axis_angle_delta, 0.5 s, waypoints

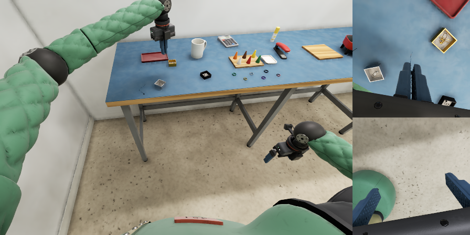R 369 -525 721, 0 0 -100, 0 -100 0, 110. L 915 -64 985, 0 0 -100, 43 -90 0, 4. Camera 136 -17 1392, 63 -9 -78, -14 -99 0

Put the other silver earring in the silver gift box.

right position: 0.0 0.0 0.0; rotation: -0.65 -0.76 -0.06 0.1
left position: -7.9 2.2 2.0; rotation: -0.45 0.80 -0.40 0.1; gripper: 0.0
